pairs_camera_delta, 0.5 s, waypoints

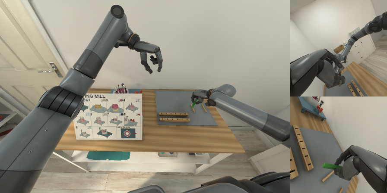R 366 38 703, 12 62 78, -47 -66 59, 0, tips 16 37 123, 24 58 125, 6 45 63, -14 43 56. L 48 -127 449, 34 81 48, -91 15 39, 14, tips 17 -23 123, 25 -64 124, 6 -44 74, -13 -41 66. Base. Head -12 42. Camera 1424, 0 -74 -67

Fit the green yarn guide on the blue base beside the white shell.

R: position x=-46 y=-8 z=-31 rotation rx=+8.1 ry=-17.9 rz=-23.8 thumb thumb_x=+5 thumb_y=+15 thumb_z=-6 index index_x=-1 index_y=-15 index_z=-6 middle middle_x=+0 middle_y=+0 middle_z=+0 ring ring_x=+0 ring_y=-1 ring_z=+1 | L: position x=+0 y=+0 z=+0 rotation rx=+0.0 ry=-0.2 rz=+0.0 grip=+3 thumb thumb_x=+0 thumb_y=+0 thumb_z=+1 index index_x=+1 index_y=-6 index_z=+1 middle middle_x=+0 middle_y=+0 middle_z=+1 ring ring_x=+0 ring_y=+0 ring_z=+1 | base forward=+0 left=+0 turn_left=+0.0 | head pan=-0.1 tilt=+0.0
